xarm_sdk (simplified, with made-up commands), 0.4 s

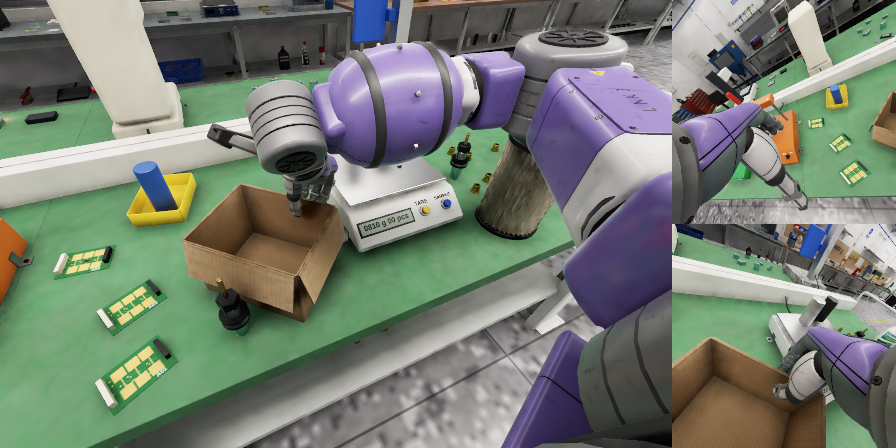R 506 -283 830, 15 8 -99, 44 -90 0, 15, tips 15 31 124, 21 59 126, 4 62 125, -13 63 121. L 470 121 1102, 0 0 -100, -100 0 0, 96, tips 15 12 123, 21 -106 124, 4 -106 125, -13 -107 122. Camera 186 -57 1153, 52 -50 -69, -69 -72 0
right.set_servo_cartesian([505.9, -282.5, 830.5, -179.9, -9.8, 26.2])
right.set_gripper_position(135)
right.move_thumb(15.5, 30.5, 124.1)
right.move_index(20.9, 59.4, 125.6)
right.move_middle(3.9, 62.0, 124.9)
right.move_ring(-12.7, 62.8, 121.3)
left.set_servo_cartesian([470.0, 120.6, 1101.8, 179.9, 0.0, -89.9])
left.set_gripper_position(850)
left.move_thumb(15.1, 12.0, 123.1)
left.move_index(21.1, -105.7, 124.2)
left.move_middle(4.0, -106.2, 125.3)
left.move_ring(-12.5, -106.9, 121.6)

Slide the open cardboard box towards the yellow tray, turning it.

right.set_servo_cartesian([505.6, -282.7, 830.3, -180.0, -9.8, 26.2])
right.set_gripper_position(39)
right.move_thumb(15.0, 33.7, 124.1)
right.move_index(20.9, 53.0, 125.1)
right.move_middle(3.9, 55.5, 124.9)
right.move_ring(-12.7, 56.2, 121.3)
left.set_servo_cartesian([470.0, 120.6, 1101.8, 180.0, 0.0, -89.9])
